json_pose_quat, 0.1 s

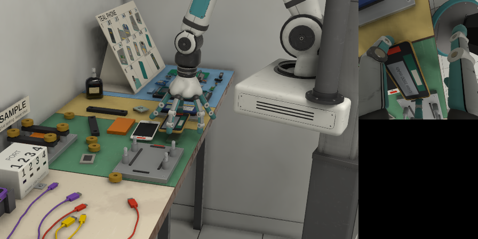R 391 64 52, 3 1 -100, -60 80 -1, 147, tips 0 -84 147, 99 -32 141, 43 59 150, -50 72 146, -95 -31 143. Base. Camera -336 1358 654, 46 -80 -37, -86 -51 3
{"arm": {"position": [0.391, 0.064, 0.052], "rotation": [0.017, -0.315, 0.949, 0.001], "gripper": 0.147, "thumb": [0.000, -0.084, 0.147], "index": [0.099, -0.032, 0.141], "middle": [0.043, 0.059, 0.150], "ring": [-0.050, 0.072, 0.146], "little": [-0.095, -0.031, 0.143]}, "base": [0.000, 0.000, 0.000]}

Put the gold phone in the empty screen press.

{"arm": {"position": [0.390, 0.070, 0.080], "rotation": [0.016, -0.316, 0.949, 0.001], "gripper": 0.132, "thumb": [0.000, -0.072, 0.150], "index": [0.100, -0.033, 0.140], "middle": [0.043, 0.058, 0.150], "ring": [-0.043, 0.056, 0.150], "little": [-0.100, -0.032, 0.140]}}
